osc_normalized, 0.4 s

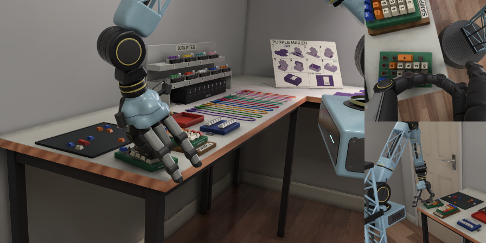R 545 19 26, -20 -32 -93, -85 52 0, 0, tips 0 -11 156, 30 104 172, 0 7 159, -30 101 173. Camera 286 900 340, 21 -95 -24, -97 -23 4

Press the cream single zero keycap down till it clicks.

[0.198, -0.288, 0.219, 0.004, -0.009, 0.109, 0.78, 0.000, -0.072, 0.016, 0.000, 0.107, -0.080, 0.000, 0.101, 0.019, 0.000, 0.122, -0.083]
